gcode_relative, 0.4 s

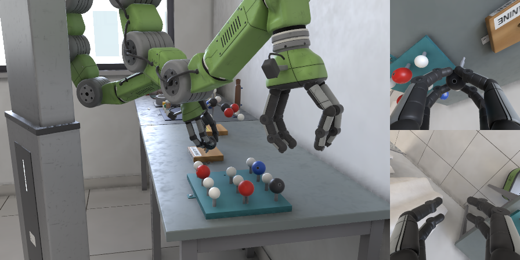R 64 -728 265, -1 -24 -97, -20 95 -24, 46, tips 18 -31 147, 18 31 146, -18 30 146, -18 -30 146. L 329 -209 95, 31 -30 -90, 88 46 14, 2, tips 22 6 142, 18 -12 144, -18 -15 145, -18 17 147. Base. Camera -464 -1068 444, 63 73 -26, 76 -65 0

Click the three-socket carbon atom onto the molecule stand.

T2 G91 G1 X-1.6 Y37.3 Z-2.4 A27.7 B-2.3 C-20.0 S0.0
